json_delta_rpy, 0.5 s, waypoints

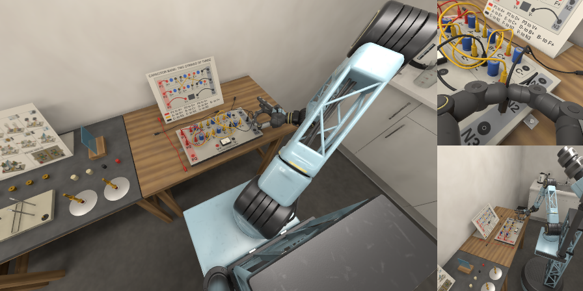R 517 -294 97, 68 65 -33, 72 -68 12, 0, tips 0 -15 158, 30 124 158, 0 6 161, -30 126 155. Base. Camera 4 173 790, 51 -24 -83, -43 -90 0

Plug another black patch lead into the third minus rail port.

{"arm": {"position": {"x": -18.6, "y": 0.0, "z": 1.6}, "rotation": {"roll": 0.0, "pitch": 0.1, "yaw": -0.1}, "thumb": {"thumb_x": 0.0, "thumb_y": 3.1, "thumb_z": -1.4}, "index": {"index_x": 0.0, "index_y": 4.0, "index_z": -4.1}, "middle": {"middle_x": 0.0, "middle_y": -5.9, "middle_z": -3.3}, "ring": {"ring_x": 0.0, "ring_y": 0.0, "ring_z": 0.1}}, "base": {"forward": 0.2, "left": 0.0, "turn_left": 0.0}}
